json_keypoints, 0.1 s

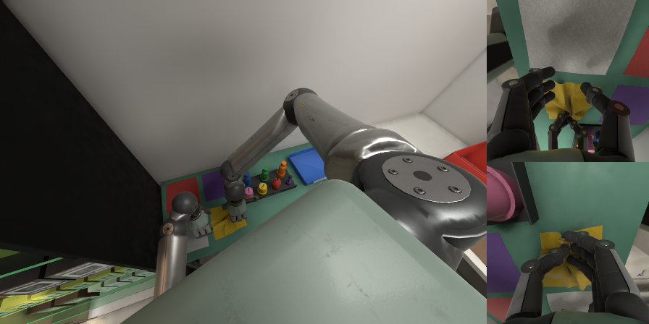R 347 -167 20, -3 1 -100, -96 27 3, 0, tips 0 -6 142, 23 3 144, 0 11 147, -23 4 144. L 376 -22 55, -2 -6 -100, 96 -26 0, 41, tips 0 30 145, 23 -28 147, 0 -29 147, -23 -29 147. Base. Camera 109 -46 806, 48 -32 -82, -55 -83 0
{"right": {"points": [350.9, -168.2, 139.5, 357.0, -169.5, 19.3, 337.7, -164.1, 19.9], "thumb": [0.0, -5.5, 142.5], "index": [23.0, 3.1, 143.7], "middle": [0.0, 11.2, 146.6], "ring": [-23.0, 3.5, 143.8]}, "left": {"points": [378.9, -14.6, 175.1, 405.6, -30.3, 55.3, 347.0, -14.4, 55.6], "thumb": [0.0, 29.9, 144.9], "index": [23.0, -28.4, 146.8], "middle": [0.0, -28.6, 146.8], "ring": [-23.0, -28.6, 146.8]}, "base": [0.0, 0.0, 0.000]}

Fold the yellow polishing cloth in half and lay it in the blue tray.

{"right": {"points": [347.6, -176.9, 144.6, 356.9, -171.3, 24.7, 337.7, -166.0, 25.1], "thumb": [0.0, 0.5, 140.5], "index": [23.0, 3.7, 144.6], "middle": [0.0, 3.3, 144.0], "ring": [-23.0, 3.5, 144.8]}, "left": {"points": [378.3, -22.8, 173.6, 408.6, -39.5, 53.7, 342.7, -21.6, 54.0], "thumb": [0.0, 33.9, 144.8], "index": [23.0, -32.0, 146.7], "middle": [0.0, -32.1, 146.7], "ring": [-23.0, -32.1, 146.7]}}
